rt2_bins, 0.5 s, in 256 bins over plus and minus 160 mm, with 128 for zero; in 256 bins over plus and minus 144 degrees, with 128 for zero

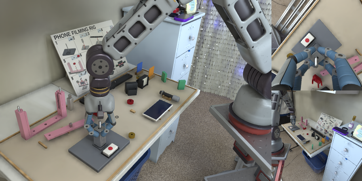R 856 -56 912, 1 0 -100, 100 -10 1, 4, tips 19 -10 145, 18 10 145, -18 8 145, -18 -9 145. Base. Camera 940 519 1429, -28 -80 -52, -96 28 7

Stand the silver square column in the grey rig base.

0 127 128 123 128 128 128 255 128 128 128 128 128 128 128 128 128 128 128 128 128 128 128
